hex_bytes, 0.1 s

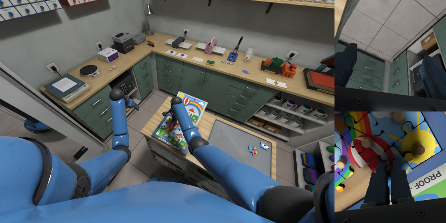R 60 776 484, 0 100 0, -53 0 85, 10. L -270 654 515, 4 94 34, -99 0 12, 94. Base. Camera 822, 0 81 59, 100 0 0

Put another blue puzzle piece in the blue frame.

7FF804826800800800FF5800800800800800800000800800800
